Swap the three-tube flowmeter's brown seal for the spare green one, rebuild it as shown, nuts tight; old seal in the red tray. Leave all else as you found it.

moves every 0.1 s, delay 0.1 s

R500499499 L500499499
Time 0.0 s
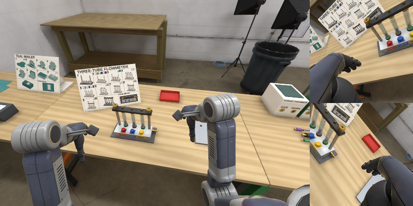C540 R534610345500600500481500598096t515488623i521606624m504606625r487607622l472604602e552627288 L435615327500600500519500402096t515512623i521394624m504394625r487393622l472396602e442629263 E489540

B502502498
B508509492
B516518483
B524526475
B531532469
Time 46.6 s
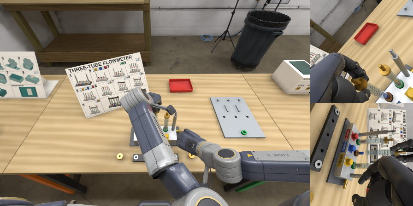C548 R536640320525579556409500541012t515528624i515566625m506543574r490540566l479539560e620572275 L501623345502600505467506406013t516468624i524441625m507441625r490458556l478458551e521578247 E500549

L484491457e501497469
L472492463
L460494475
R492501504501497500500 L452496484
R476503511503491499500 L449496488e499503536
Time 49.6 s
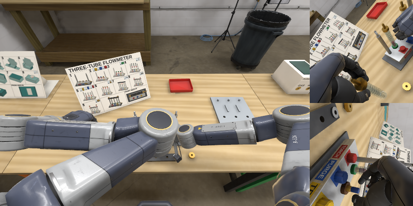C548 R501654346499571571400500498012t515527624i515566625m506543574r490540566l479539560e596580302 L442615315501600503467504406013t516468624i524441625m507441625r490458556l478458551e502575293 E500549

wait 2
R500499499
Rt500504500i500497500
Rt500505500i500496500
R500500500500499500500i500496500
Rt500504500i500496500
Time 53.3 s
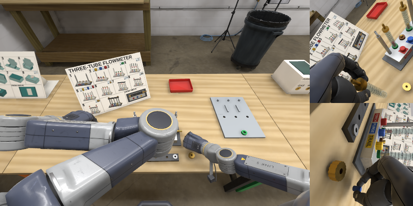C548 R547669335518571568403500524001t515535624i516558625m506545564r490542557l478541552e619591258 L442615316501600503466504406013t516469624i523441625m507441625r490457556l478458551e502575293 E500549

R499502499e499502500
Re500500501
hold
hold
Rt501503499i500497499
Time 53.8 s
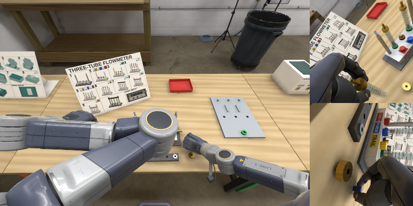C548 R547670335518571569403500524001t515535624i516558625m506545564r490542557l478541552e619592258 L442615316501600503467504406013t516469624i523441625m507441625r490457556l478458551e502575293 E500549

Rt501500500i500500501
Rt500498500i500502500
Rt500497500i500503500
Rt500496500i500504499
Rt500493500i499508500m500500502r500500502l500500502
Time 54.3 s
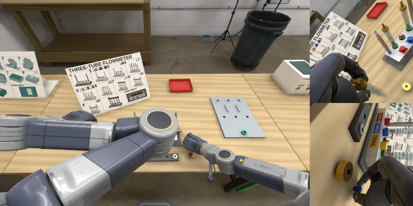C548 R547670335518571568403500524005t515533624i516561626m506545564r490542557l478541552e619592258 L442615316501600503467504406013t516469624i523441625m507441625r490457556l478458551e502575293 E500549

Rt500489500i499511500m500499505r500498503
Rm500500504r500499506l501497503
Rm500499506l501498503
Ri500502500m500499505r500500504l500499502
Rl500500502
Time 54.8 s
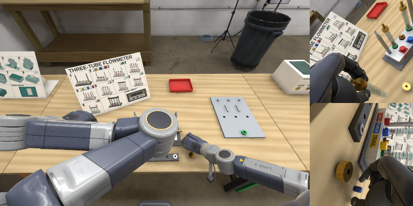C548 R547670335518571568403500524021t515522624i515572625m506544571r490540563l479539556e619592258 L442615316501600503467504406013t516469624i523441625m507441625r490457556l478458551e502575293 E500549

Rm500500502r500500502
R498494495l501500502
R497486489
R495478484500499500500l500500502
R492473482500497500500m500500501l500500501
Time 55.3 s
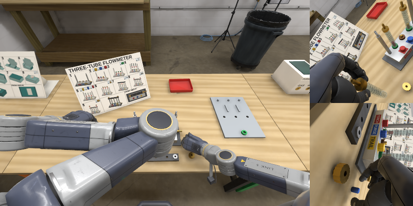C548 R546666332517571569403500524022t515521624i515573625m506543573r490540566l479539559e621587258 L442615316501600503467504406013t516469624i523441625m507441625r490457556l478458551e502575293 E500549

R488469484500493500500
R484465489500488500500
R476465494500485500500
R466469498500485500500
R457479502500490500500e482479553
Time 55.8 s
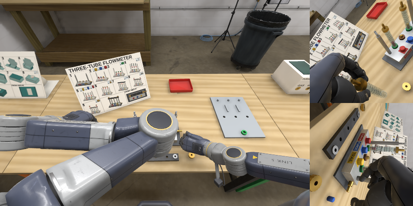C548 R536648326504571570400500505022t515521624i515573625m506543574r490540566l479539559e623569270 L442615316501600503467504406013t516469624i523441625m507441625r490457556l478458551e502575294 E500549

R450490504500495500500e471496558
R448497506e464509554
R448500507501500500500e458513550
R454504509e459513541
R463510513
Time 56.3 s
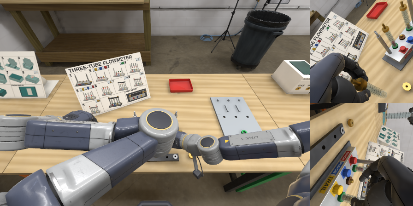C548 R510645330499571570400500498022t515521624i515573625m506543574r490540566l479539559e603572298 L442615315501600503467504406013t516469624i523441625m507441625r490457556l478458551e502575293 E500549

R476514517
R489517518
R497518518
R500518518
R500518518
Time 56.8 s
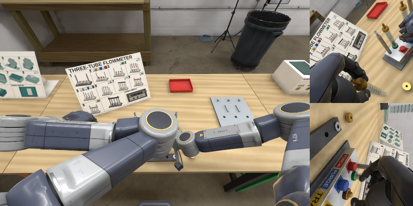C548 R501654340499571571400501498022t515521624i515573625m506543574r490540566l479539559e595579302 L442615315501600503467504406013t516469624i523441625m507441625r490457556l478458551e502575293 E500549

R499518518
R499513513
R500506505
Lt501480493i498511496m499512494
L500499498
